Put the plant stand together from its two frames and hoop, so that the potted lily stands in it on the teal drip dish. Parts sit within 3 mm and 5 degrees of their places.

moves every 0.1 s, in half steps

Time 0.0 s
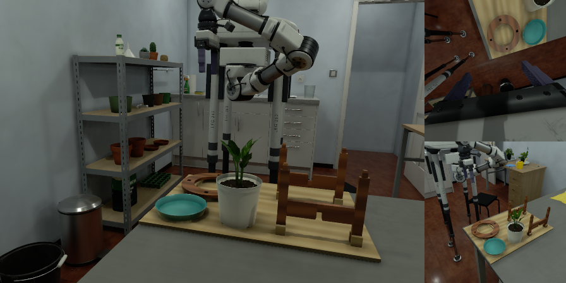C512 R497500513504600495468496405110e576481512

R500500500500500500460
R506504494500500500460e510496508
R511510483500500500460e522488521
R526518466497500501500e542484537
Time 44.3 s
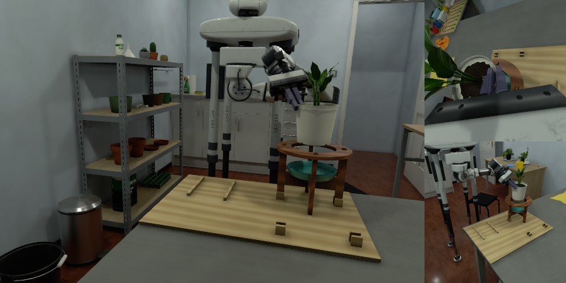C512 R562523465520563425403521492006e618520560

R501520498
R502536496e499514506
R500548496e501522510
R499556497e500530512
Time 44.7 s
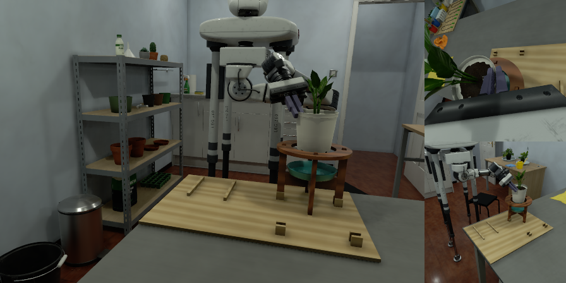C512 R562530465520563425403521492006e618524561

R500558500e499534513
R501552503501498498500e499530511
R501548503e500526512
R499538502e501520510
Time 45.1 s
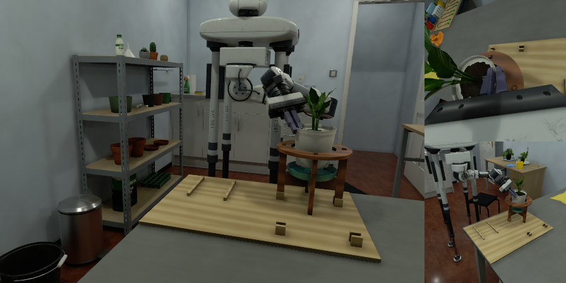C512 R562541465520563425403521491006e617531564

R499530502e499516506
R499520502e500512504
R500514500e501504503
hold
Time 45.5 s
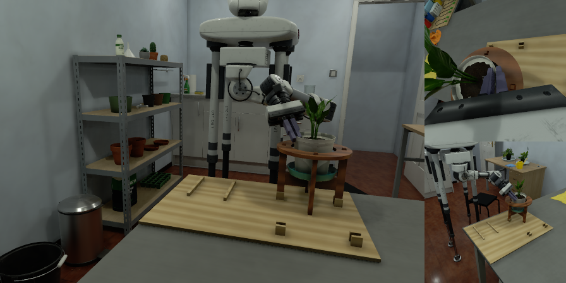C512 R562546465520563425403521491006e617534565

hold
R500498500
hold
hold
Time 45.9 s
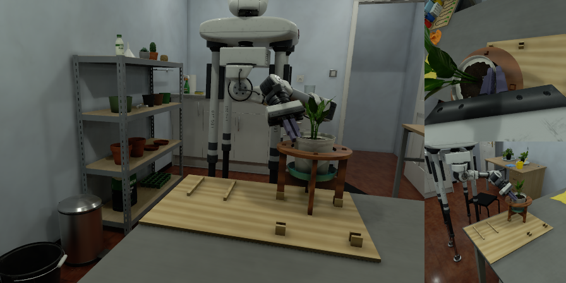C512 R562546464520563425403521491006e617533565

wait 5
R499498502499500497514
R500500500500500500500
hold
hold
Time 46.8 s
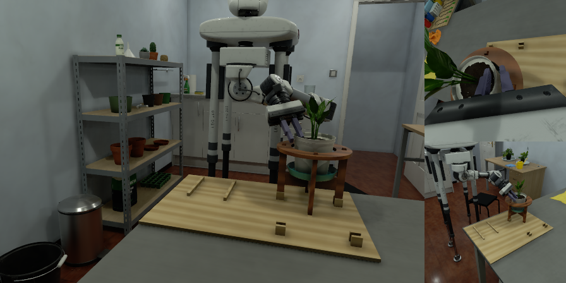C512 R562546464520563425402520491020e617533565

hold
hold
R498492508
R495484518
R487466527
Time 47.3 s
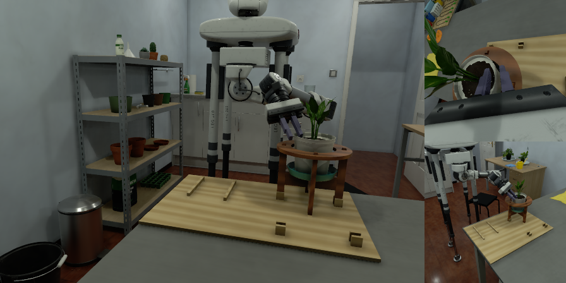C512 R561544467520563425403521491020e617532565

R478456531502500501500
R461454522508500502500
R443464508514500503530
R435478494524500506500
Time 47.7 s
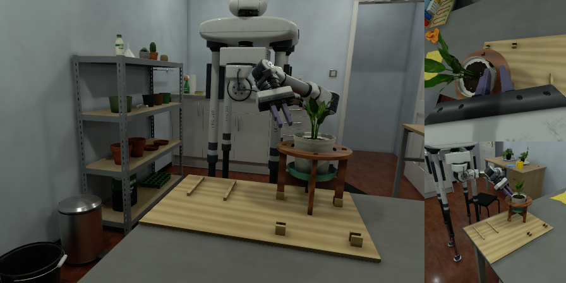C512 R553536470519568429402520492020e617525558

R433488488532500508500e470436406
R437492486535500510500
R441492486532500508500
R452494487521500507500e477426460
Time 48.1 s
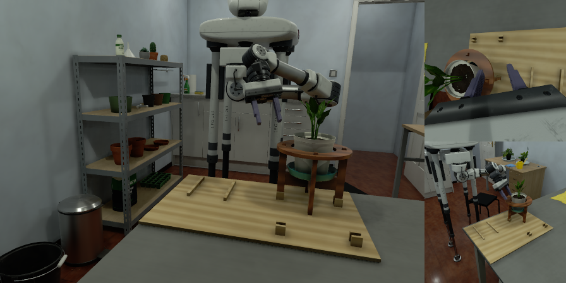C512 R541534467515583447401515496050e610515539

R466496491511500504500e488424484
R484496496
hold
hold
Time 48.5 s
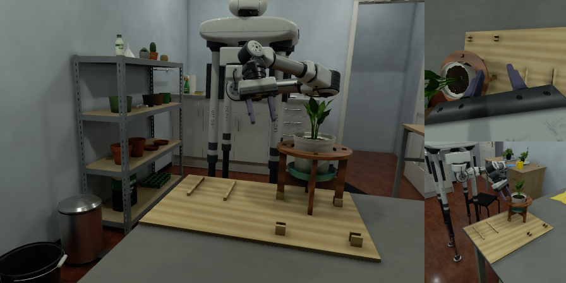C512 R538534466514585449401514497050e608505537

hold
hold
hold
hold
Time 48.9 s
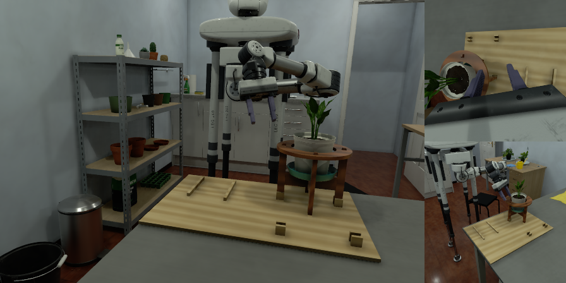C512 R538534467514585449401514497050e608505537

hold
hold
hold
hold
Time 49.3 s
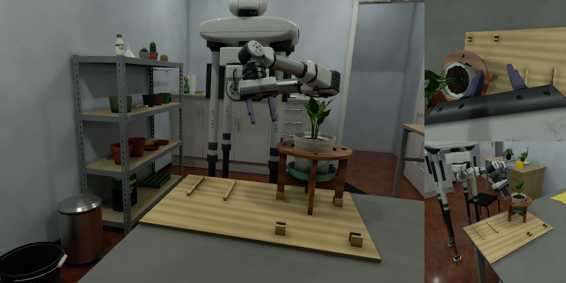C512 R538534467514585449401514497050e608505537

done
